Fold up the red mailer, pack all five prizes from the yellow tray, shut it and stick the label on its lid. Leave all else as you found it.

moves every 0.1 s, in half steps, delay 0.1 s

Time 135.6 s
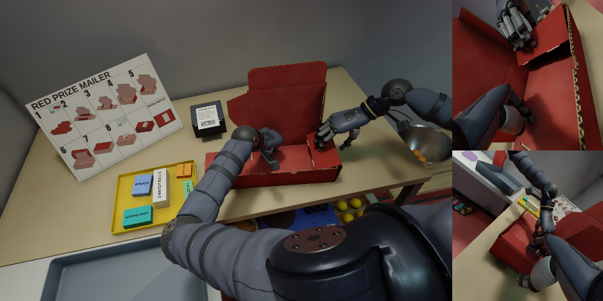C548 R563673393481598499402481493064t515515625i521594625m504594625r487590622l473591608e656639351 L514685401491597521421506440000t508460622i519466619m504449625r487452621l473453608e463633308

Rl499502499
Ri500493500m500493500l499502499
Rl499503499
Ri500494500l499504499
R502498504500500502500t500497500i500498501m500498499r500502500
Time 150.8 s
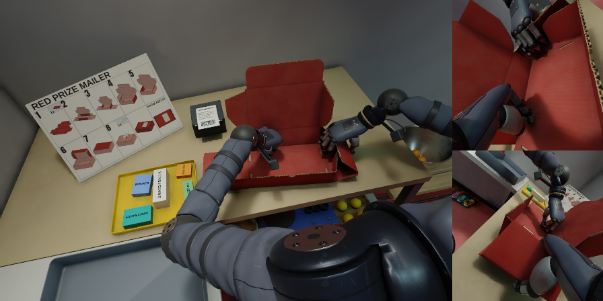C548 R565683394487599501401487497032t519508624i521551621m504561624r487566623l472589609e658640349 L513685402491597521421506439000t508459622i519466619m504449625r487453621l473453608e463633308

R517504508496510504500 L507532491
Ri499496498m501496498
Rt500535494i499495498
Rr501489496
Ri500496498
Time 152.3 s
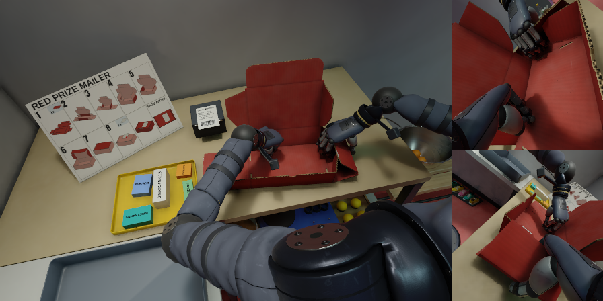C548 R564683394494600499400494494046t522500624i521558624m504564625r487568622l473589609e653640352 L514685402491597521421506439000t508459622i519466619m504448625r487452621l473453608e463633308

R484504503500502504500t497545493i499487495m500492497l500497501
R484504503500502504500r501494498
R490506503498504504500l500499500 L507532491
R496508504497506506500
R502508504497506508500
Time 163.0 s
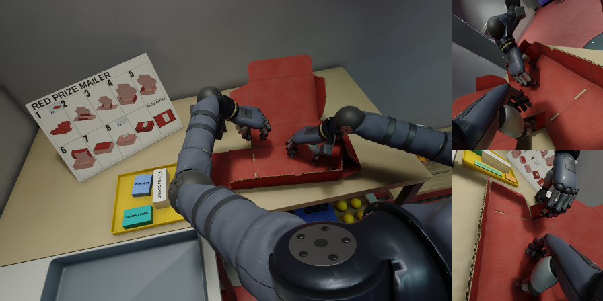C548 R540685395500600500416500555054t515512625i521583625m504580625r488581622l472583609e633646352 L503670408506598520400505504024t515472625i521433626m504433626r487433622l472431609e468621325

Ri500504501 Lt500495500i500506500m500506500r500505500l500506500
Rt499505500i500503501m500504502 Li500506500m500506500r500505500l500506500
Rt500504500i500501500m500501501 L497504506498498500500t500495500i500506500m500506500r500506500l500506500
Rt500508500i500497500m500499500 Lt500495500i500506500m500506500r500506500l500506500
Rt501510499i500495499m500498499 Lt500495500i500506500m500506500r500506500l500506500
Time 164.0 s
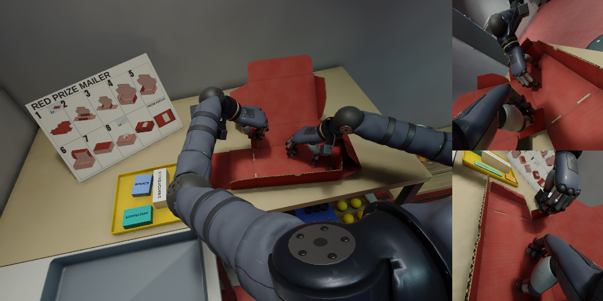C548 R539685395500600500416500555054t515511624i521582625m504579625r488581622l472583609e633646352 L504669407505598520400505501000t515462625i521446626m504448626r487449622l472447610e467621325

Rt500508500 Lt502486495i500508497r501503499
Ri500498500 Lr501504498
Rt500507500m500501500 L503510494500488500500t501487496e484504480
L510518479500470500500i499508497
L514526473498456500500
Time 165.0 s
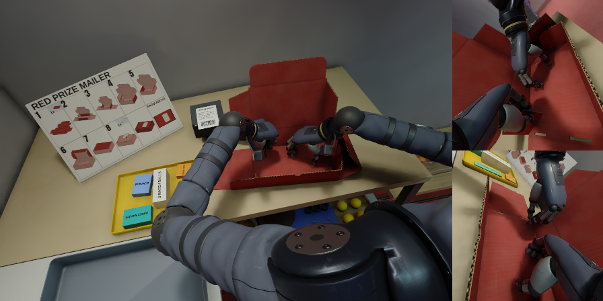C548 R539685395499600500416499555054t515512624i521582626m504579625r488581622l472583609e633646352 L511678400493598520415504448000t514461624i521447626m504448625r487451622l472451610e460629309

Rt500507500 L499544506500490498500
L495548508498494500500t502488495m500501500l498499500
Ri500497500 L495552510496494500500
L495554510496494500500
R504500496500500500500 L495546508
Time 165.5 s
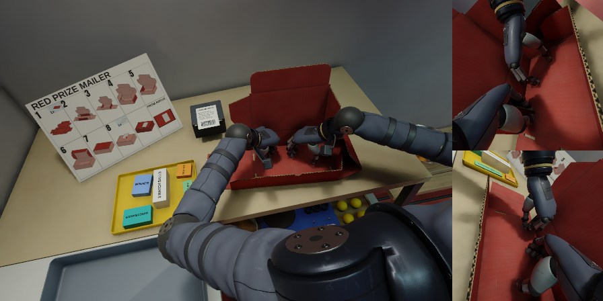C548 R539685395499600500416499555054t515512624i521583625m504580625r488581622l472583609e633646352 L512684401493597521419507442000t516461624i521448625m504449625r487452622l474452609e462632308

R505454492502500502500 Lt501487496m500502499l499499500
R505410494503498506500t501497500i500499500m500501500 L492544505494500503500
R511396491503492506500
R495520510498500498500t500496500 L497506506498500500500
hold
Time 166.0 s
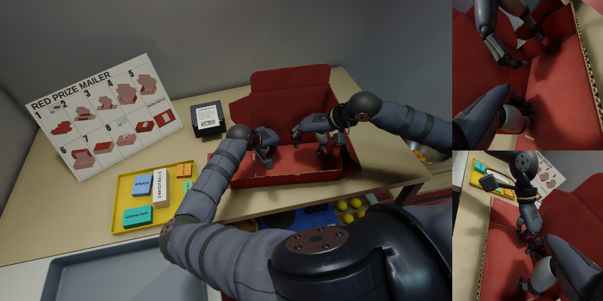C548 R541672393497600503416496554051t515514624i521580625m504580625r488581622l472583609e636644354 L511684401492597521420507441000t515461624i521447625m504449625r487451622l474451609e462632308

hold
hold
hold
hold
R520416482503488506500 L496526498498500502500
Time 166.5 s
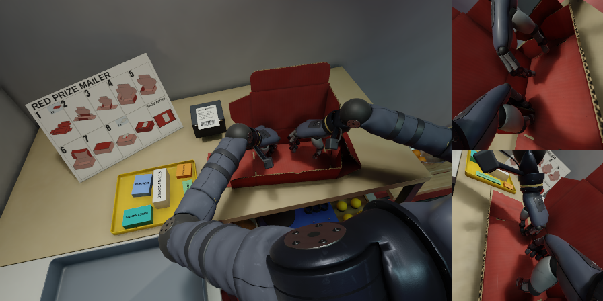C548 R540676393498600502416497555051t515514624i521580625m504580625r488580622l472583609e635645353 L511684403493597521419507441000t515461624i521447625m504449625r487451622l474451609e462632308

R539340463505478512500 L495542493496500502500
R533382473503484508500 L495544492494500503500
R510466495500494502500 L495546493
hold
hold
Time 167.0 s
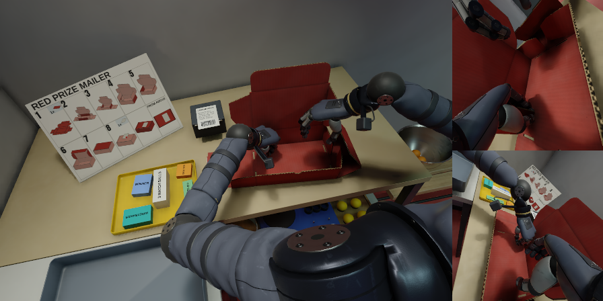C548 R546653388491600505411490545052t515514624i521580625m504580625r488580622l472583609e642639357 L512684403493597522420507441000t515461624i521448625m504449625r487451622l474451609e463632308

hold
hold
R544498500503492510500 Lt503479491i499511495m501504497r501504498
R591494494508482521500 Lt504468484i499517492m501507496r501505497
R613494492510480527500 Lt505467483i499518491m501508496
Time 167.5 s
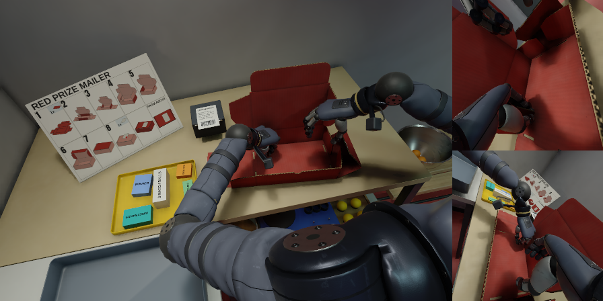C548 R555652386484598507410482539052t515514624i521580625m504580625r488580622l472583609e656638352 L512685402493597522420508441000t514461624i520448625m504449624r487451622l473451609e463632308

R609498494508478529500 L494544495
R586508504505476531500 Li502518492
R567518516505476533500e583460441
R562524524505478533500e543494440
R558532529505476537500e499542438
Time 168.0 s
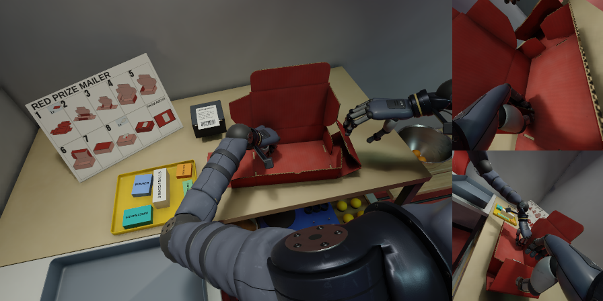C548 R578654386454589507413454517052t515514624i521580625m504580625r488580622l472583609e683629334 L511684403493597522420507441000t516460624i521448625m505449624r487452622l475451608e463632309

R549542532504474541500e462570448
R539548534502474540500e444568473
R513556533503480536500
R485564529501488530500
R466564523500492522500
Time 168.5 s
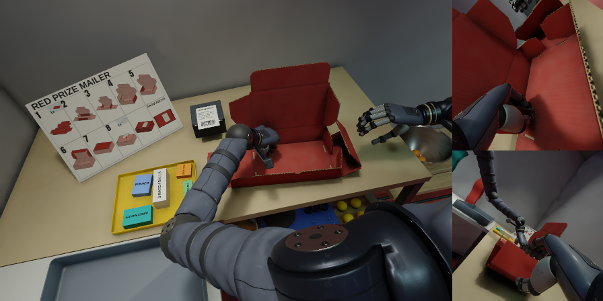C548 R584666393425567499433425499052t515514624i521580625m504580625r488580622l472583609e668646328 L511684403493597522420508441000t516460624i521448625m505449624r487452622l475451608e463632308

R458554518499496512500
R459526512
R461502507500502496500
R462492503501502492500
R460490502499500490500
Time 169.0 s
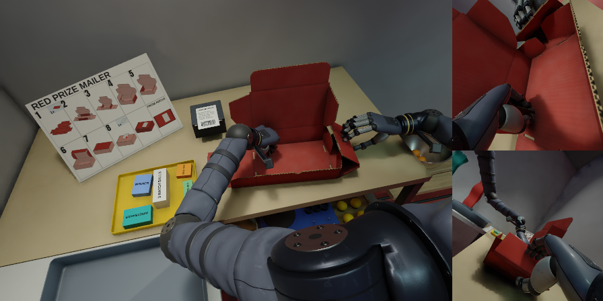C548 R574671395423564498436423498051t515514624i521580625m504580625r488580622l472583609e659650330 L511684403493597522420508441000t516460624i521448625m505449624r487452622l475451608e463632308

R459490504499500488500
R459490504499500486500e504488520
R456492502499500486500m500503502 L495544492
R452496502499498486500t500506500m500504502
R452498502499498488500t500508501m500504502
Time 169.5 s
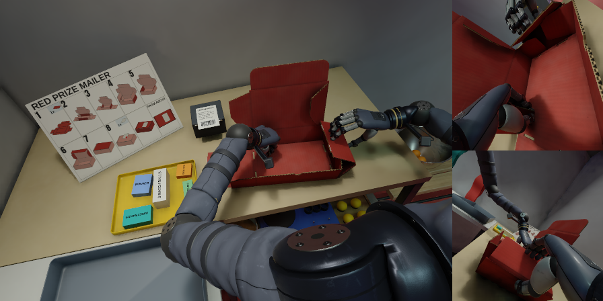C548 R565668395432573498427432498057t515508624i521580625m504580625r488580622l472583609e659648336 L511684403493597522420507441000t516460624i522448625m505449624r487452622l474451609e463632308

R458500502499500492500t501508501
R474502504t501507500
R490504505500500498500t501506500m500499499
hold
R498504504
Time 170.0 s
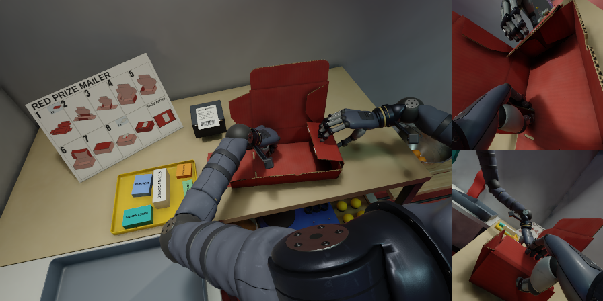C548 R560667395435576498424435497053t515513625i521580625m504581625r488580622l472583609e657648338 L511684403493597522420508441000t516460624i522448625m505449624r487452622l474451609e463632308

R496504504498500498500
R490506503499500486500t501505499
R484510503500500474500
R482512502501500468500m500499500
R484516503499500466500
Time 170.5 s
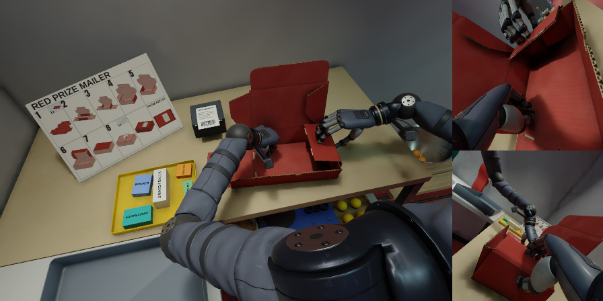C548 R558669394448586499414448497050t515516624i521580625m504582625r488580622l472583609e658644344 L511684403493597522420508441000t516460624i522448625m505449624r487452622l474451609e463632308

R488518505499500466500t501501500m500498500
R488518505501500466500
R488520503501500468500t501500500
R488520505501500470500
R492516505500500482500t501499501
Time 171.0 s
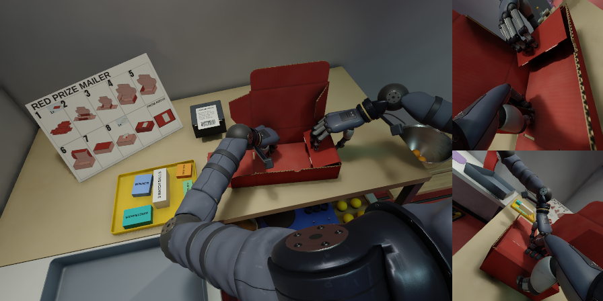C548 R556673394477597499403477497050t516515624i521580625m504580625r488580622l472583609e654638353 L511684403493597522420508441000t516460624i522448625m505449624r487452622l474451609e463632308

hold
hold
Rt500501500m501500501
Rt499501500
hold
R500512500499500494500
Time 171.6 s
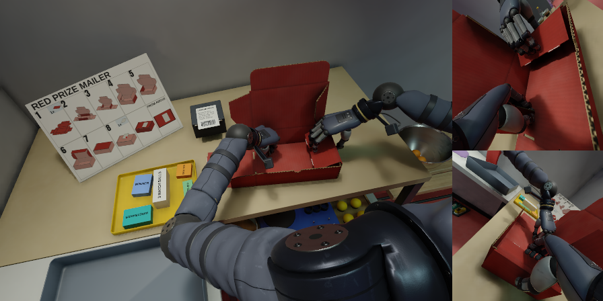C548 R556674394479598500402479497052t516513625i521580625m505580626r488580622l473583609e654638353 L511684403493597522420508441000t516460624i522448625m505449624r487452622l474451609e463632308

R505524492499500486500
R509532493499500484500t500501499m500500499
R512534499499500488500t500499499i500501500m499501499r500502500l500501500
R504534504499500490500t500497500i500503500m499503499r500503500l500502500
R487534509499500490500t500501500i500501500m499500500r500498500l500499500
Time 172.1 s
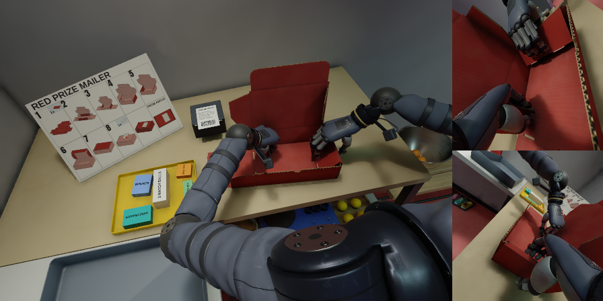C548 R559681392490600500401490497054t515513624i521582625m504582625r488582622l472584609e653638354 L511684403493597522420508441000t516460624i522448625m505449624r487452622l474451609e463632308

R485524509499502494500t500505500m500500501r500495500l500496500
R493512507t500507500i501500500m500500501r500494500l500494500
R499504506500502500500t500512500i500501500m500501500r500501500l500489500
R501502506500504500500t500504500i500501500l500496500
R501504506500504502500t500499500i500499500m500499500r500499499l500501500
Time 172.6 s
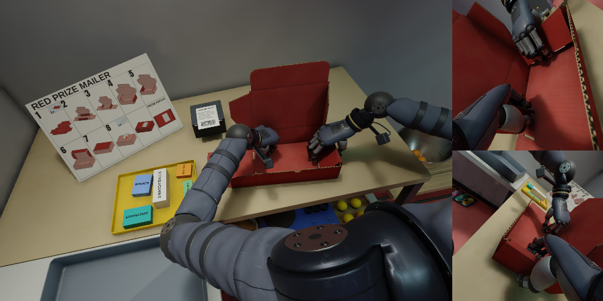C548 R558683393492600500400492499047t515521625i521583625m504583625r488582622l473575609e651639354 L511684403493597522420508441000t516460624i522448625m505449624r487452622l474451609e463632308

R499504506500504502500t501512497i500492499m500495499r500498499
R505502507498504502500t502526492i500484498m501491498r500496499
R514502505498504504500t503533489i499481497m501489498r500495500l500499500
R514498505499504506500t503528490m500491498r500496500
R512496505499504506500t503525490i499483496m500489498r500496500
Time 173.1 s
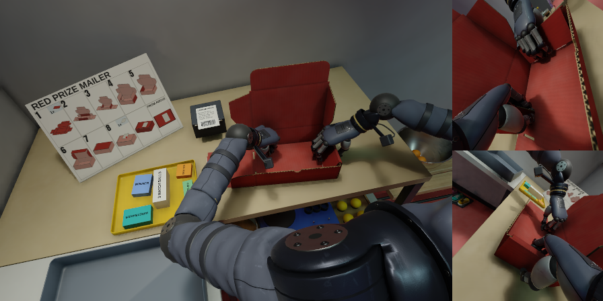C548 R561684393489599500401489503024t516535621i521573625m504574624r488577621l473577609e655639351 L511684403493597522420508441000t516460624i522448625m505449624r487452622l474451608e463632308

R510496505499504506500t502522492i500482496m500489498r500496500l500499500
R512496505499504506500t502519493i500481496m500488498r500496500l500499500
R514496505500504504500t502519493i500481495m500487497r500496500
R510498505500502502500t502519492i499479494m500485496r500495499l500499500
hold
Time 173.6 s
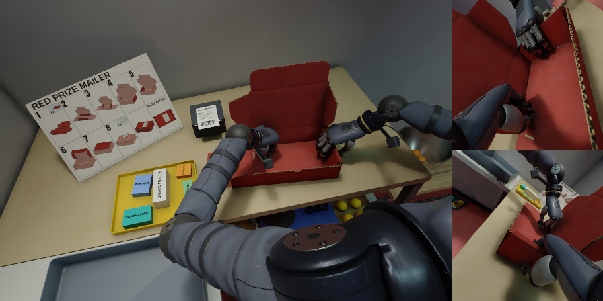C548 R562684393485599501401485506016t515541621i521571625m504573625r488575622l473576609e658640349 L512684403493597522420508441000t516460624i522448625m505449624r487452622l474451608e463632308

Rr500495499l500499500
Rr500495499l500499500
R502498504500500498500t503518492m501486495
R495498506501496494500t503516493i500482495m501487496l500499500
R492498505499494492500t501508497i500492498m500494498r500498500
R488500505499492492500t500501499i500501500m499501500r500501500l500501500
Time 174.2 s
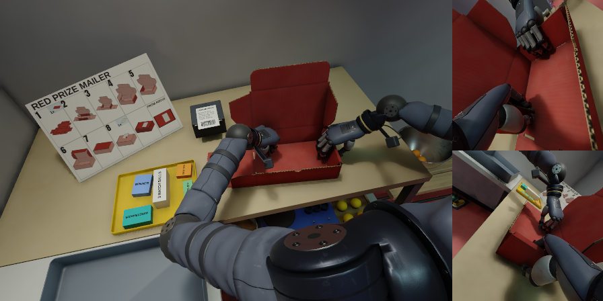C548 R562684393488599501401488503015t516539622i521568625m504570625r488571621l473575609e656639351 L512684403493597522420508441000t516460624i522448625m505449624r487452622l474451608e463632308

R484502503499492494500t499501499i500503500m500503500r500503500l500502500
R480502502499492494500t500504499i500501500m500501500r500502500l500501500
R484504503t500505499i500501500m500502500r500503500l500502500
Rt500496501m500498500r500499500l500499500
R492506503500502500500m500494500r500490500l500491500 L493544489
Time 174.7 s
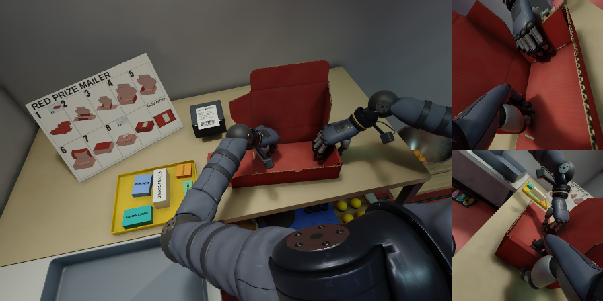C548 R560683393493600500400493498027t515531624i521572625m504573626r488574621l473577609e653638354 L512684403493597522420508441000t516460624i522448625m505449624r487452622l474451608e463632308

R494506503t501500500m500497500r500492500l500492500
R498506504498504500500t502517495i500492499m500498499
R502504504498504502500t503529489i500486496m501495497r500497499
R504504504500504504500t504535485i500483495m501493497r500496499 L493544491
R504500504499504506500t504530487r500495499
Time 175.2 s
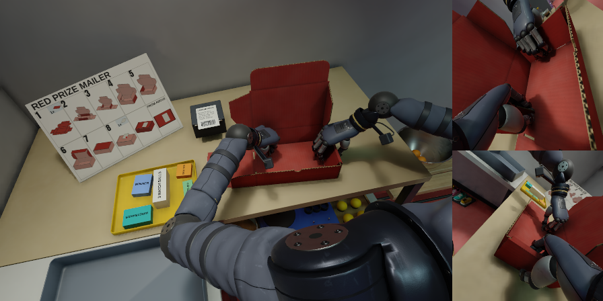C548 R561684393492600500400492501016t515534623i521564624m504567624r488566621l473569609e654639352 L511684403493597522420508441000t516460624i522448625m505449624r487452622l474451609e463632308

R502498504499504506500t503527488i500490497m500496499l499498500
R502496504499504506500i499488497m500495499
R506496505499504506500i499487496m500494498r501495499l500497500
R510496505499506506500t503525489i499485496m500492498 L495544492
R509496507500504504500i500485495r501494498l501497499
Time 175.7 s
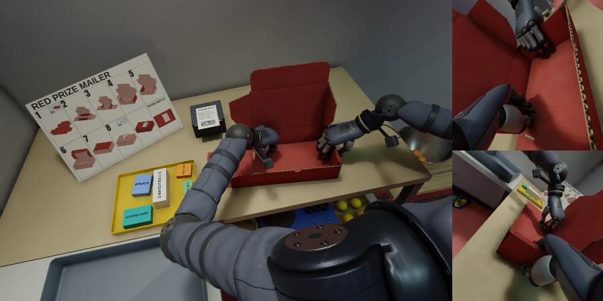C548 R562684393487599500401487504009t515541622i521563624m504565624r487566621l472568609e657639350 L511684403493597522420508441000t516460624i522448625m505449624r487452622l474451609e463632308

Ri500484495m500491497r500493498
Rt504525488i499484494m500491497
Rm500491497
hold
hold
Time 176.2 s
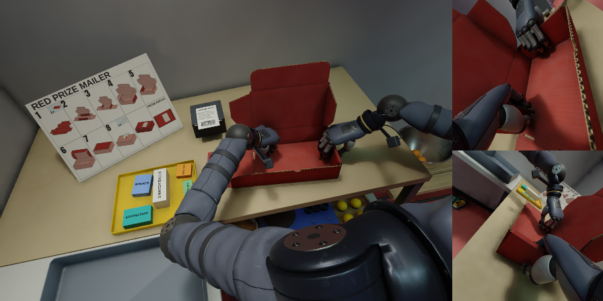C548 R563684393486599500401486504005t515542622i520561624m504563624r487565621l473567609e658639350 L512684403493597522420508441000t516460624i522448625m505449624r487452622l474451609e463632308

R499498506499500484500i500484494m500490496r501494498l499498500
R493500505500494460500
R491508507500494460500
R495520506498498476500
R500530504499500486500t503526487m501492497l501499500
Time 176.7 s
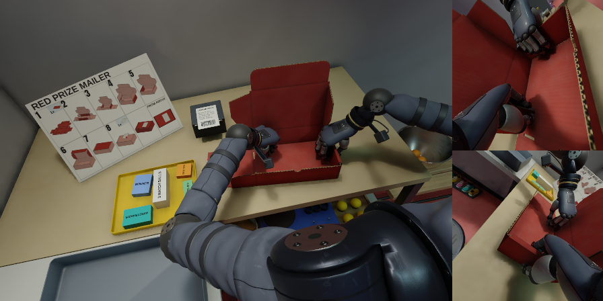C548 R562684393508600500400508501004t516541623i521560624m504561623r488562620l472565609e651637356 L512684403493597522420508441000t516460624i522448625m505449624r487452622l474451609e463632308

R500540504499500490500 L495544492
R500542504497500492500t504529485i499487496m501495499r500499500
hold
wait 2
R506538505
R506542505499500494500
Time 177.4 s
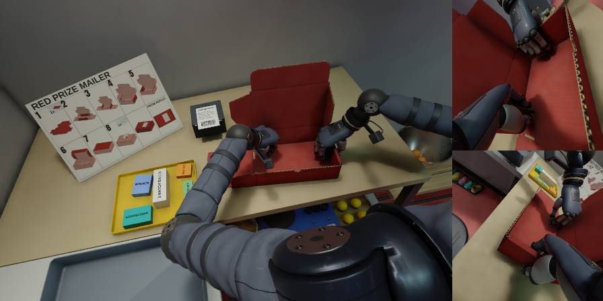C548 R562685393512599500401512501004t516540623i521558623m505559623r488560620l473565609e648637358 L512684403493597523420508441000t516460624i522448625m505449624r487451622l474451609e463632309

R508544505499500492500
R510546505
R510546505497500492500
hold
hold
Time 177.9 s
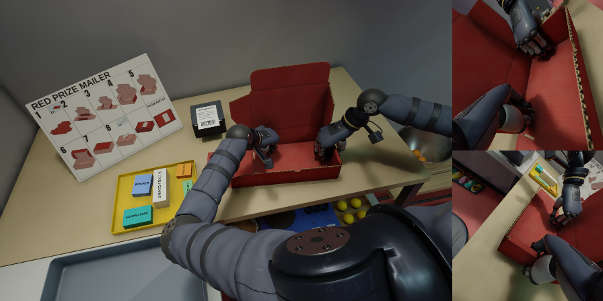C548 R562685393513599501401513501004t516539623i521557623m505559623r488560620l473565609e648636358 L511684403493597523420508441000t516460624i522448625m505449625r487451622l474451609e463632309

hold
R512548505
R514550505
R514552505
R516554505
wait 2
L497544494t503470485i498517492
R516548505 L498538496t501484494i499508497m500504498r501502499
R516542505 L500528498t501500500i501500500m500499500r500499500
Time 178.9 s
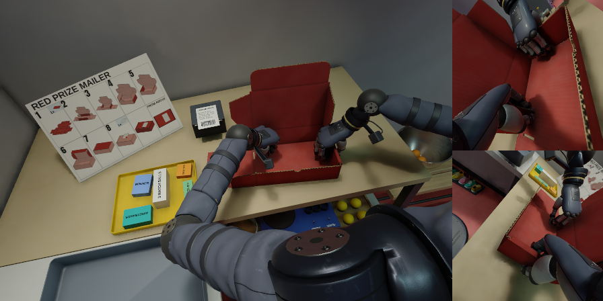C548 R562685393513599501401513501004t516540623i521558623m505559623r488560620l473565609e648637358 L512685402493597522420508441000t515460624i520447625m505449625r487451622l473451609e463632309

R516536505 L502520502t501502500i501498500m500498500r500498500l500498500
R514530505 L506508503496504502500t501503500i501497500m500497500r500497500
R514530505 L500474496496518502500t501503500i500495500m500496500r500496500l500495500
L493434493498532502500r500497500
L487408493500538500500t500505500i500493500m500493500r500489500l499490500
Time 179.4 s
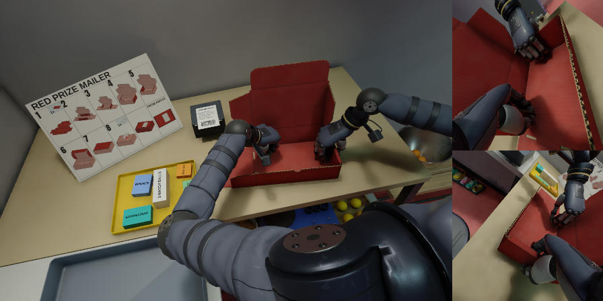C548 R562685393514599500401514500004t516540623i521558623m505560623r488561620l473565609e648636358 L511677401494598521413505451006t517465624i521443625m505444625r487447622l474447609e461629310

L493410487500534498500t499503500i500496500m500495500r500492500l499491501
L520430476509510489500
R514530503 L554454461516482479500t499499500r501501500l500498500
L573474450520462476500t500494499i499502499m500501500
L581482447523454472500t499497500i500503500m499502500r500503500l500502500
